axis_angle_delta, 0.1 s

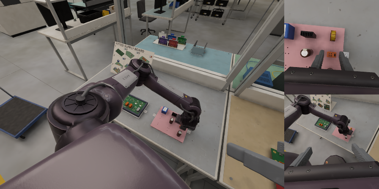R 302 -20 532, 21 64 -74, 83 -52 -22, 110. L 522 173 60, 37 15 -92, 37 -93 0, 41. Base. Camera 103 62 742, 40 53 -75, 79 -61 0

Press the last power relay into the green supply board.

right position: 0.0 0.0 0.0
left position: 0.0 0.0 -2.0; rotation: 0.47 0.22 -0.85 0.1
base: 0.0 0.0 0.0
